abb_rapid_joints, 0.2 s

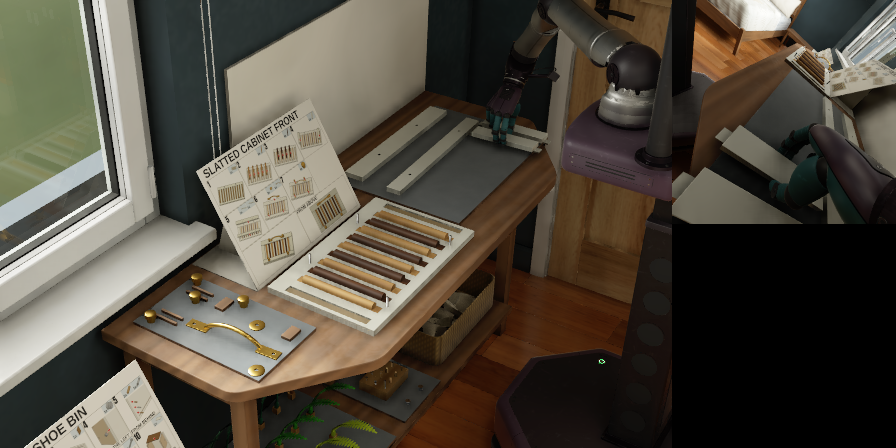R joints 39 87 -13 46 -140 -81 28, 481 -303 31, 0 3 -100, -2 100 3, 36, tips 15 22 124, 23 73 126, 7 73 126, -10 41 62, -20 39 55. Torso joints 795. Base. Camera -543 1997 1382, 48 -69 -55, -83 -56 -1
MoveAbsJ [38.6,86.8,-13.0,46.5,-139.7,-81.1,27.6], vmax, fine, tool0;
g_MoveTo 35.7;
Set_thumb [15.3,21.9,124.3];
Set_index [23.5,72.6,125.5];
Set_middle [6.5,72.6,125.5];
Set_ring [-9.6,40.7,61.9];
Set_little [-20.5,39.2,55.4];
Set_torso [795.1];
Set_base [0.0,0.0,0.0];

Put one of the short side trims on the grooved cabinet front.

MoveAbsJ [36.6,80.6,-13.2,54.5,-139.1,-79.7,26.8], vmax, fine, tool0;
g_MoveTo 21.2;
Set_thumb [16.3,33.3,122.3];
Set_index [22.8,66.4,124.4];
Set_middle [6.3,66.7,124.2];
Set_ring [-9.6,40.6,58.9];
Set_little [-20.5,39.2,53.4];
Set_base [0.1,0.0,0.0];
